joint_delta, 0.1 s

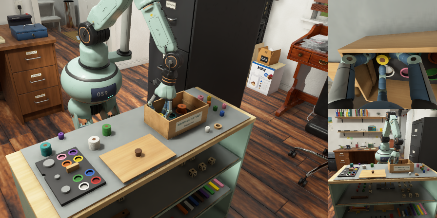R joints -16 33 106 -21 39 -25, 447 87 858, -1 -20 -98, 53 83 -17, 38, tips 0 -27 147, 23 13 147, -23 14 146. Torso joints 267. Base. Camera 1259 -538 1506, -67 53 -52, 59 81 6

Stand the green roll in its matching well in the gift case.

R504469496528537473502t500497500i503502500m498501500 B500500500
